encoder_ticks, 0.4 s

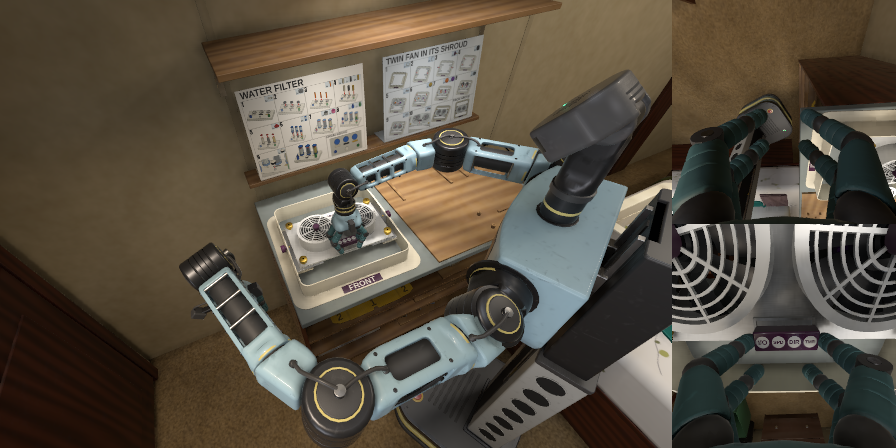R joints 91 -6 -98 57 -80 84 0, 490 87 85, -8 4 -100, -48 -88 0, 59, tips 18 -35 131, 19 40 131, -19 28 130, -19 -30 130. L joints 115 73 -110 82 -74 99 -21, 456 446 179, -8 -15 -99, 86 -50 0, 32, tips 19 24 131, 19 -24 131, -19 -24 131, -19 24 131. Torso joints 643. Base. Camera 74 566 828, 48 -50 -72, -76 -65 -6
3089,1982,935,2699,1143,3002,2054,59,18,-35,131,19,40,131,-19,28,130,-19,-30,130,3359,2883,799,2984,1201,3172,1807,32,19,24,131,19,-24,131,-19,-24,131,-19,24,131,643,0,0,2048

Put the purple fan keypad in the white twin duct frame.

3073,1969,922,2682,1132,2990,2050,45,18,-29,130,19,31,131,-19,29,131,-19,-31,131,3359,2883,799,2984,1201,3172,1807,32,19,24,131,19,-24,131,-19,-24,130,-19,24,131,643,0,0,2048
